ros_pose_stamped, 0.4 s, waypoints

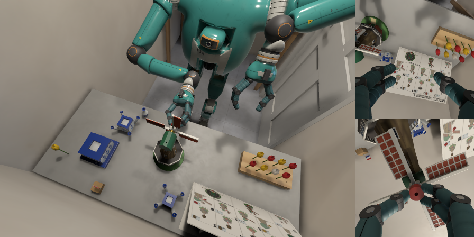R 566 -32 211, 100 1 -2, 0 94 33, 15, tips 0 -15 145, 12 18 146, -12 16 146. L 472 200 334, 55 6 -83, -23 97 -9, 63, tips 0 41 145, 12 -40 147, -12 -40 147. Base. Camera 851 64 832, -44 -13 -89, -34 94 3
right_pose: {position: {x: 0.5657, y: -0.0318, z: 0.2110}, orientation: {x: 0.119, y: 0.703, z: 0.120, w: 0.691}}
right_gripper: {position: 0.0154}
right_thumb: {thumb_x: 0.0000, thumb_y: -0.0155, thumb_z: 0.1452}
right_index: {index_x: 0.0115, index_y: 0.0183, index_z: 0.1463}
right_middle: {middle_x: -0.0115, middle_y: 0.0159, middle_z: 0.1458}
left_pose: {position: {x: 0.4725, y: 0.2005, z: 0.3336}, orientation: {x: -0.123, y: 0.950, z: -0.008, w: 0.287}}
left_gripper: {position: 0.0634}
left_thumb: {thumb_x: 0.0000, thumb_y: 0.0407, thumb_z: 0.1452}
left_index: {index_x: 0.0115, index_y: -0.0397, index_z: 0.1467}
left_middle: {middle_x: -0.0115, middle_y: -0.0398, middle_z: 0.1466}
base: {forward: 0.0000, left: 0.0000, turn_left: 0.000}

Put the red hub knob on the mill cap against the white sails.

right_pose: {position: {x: 0.5679, y: -0.0315, z: 0.2094}, orientation: {x: 0.194, y: 0.685, z: 0.198, w: 0.674}}
right_gripper: {position: 0.0005}
right_thumb: {thumb_x: 0.0000, thumb_y: -0.0025, thumb_z: 0.1396}
right_index: {index_x: 0.0115, index_y: 0.0057, index_z: 0.1417}
right_middle: {middle_x: -0.0115, middle_y: 0.0080, middle_z: 0.1434}
left_pose: {position: {x: 0.4735, y: 0.2006, z: 0.3331}, orientation: {x: -0.123, y: 0.950, z: -0.008, w: 0.287}}
left_gripper: {position: 0.0642}
left_thumb: {thumb_x: 0.0000, thumb_y: 0.0410, thumb_z: 0.1452}
left_index: {index_x: 0.0115, index_y: -0.0402, index_z: 0.1466}
left_middle: {middle_x: -0.0115, middle_y: -0.0401, middle_z: 0.1466}
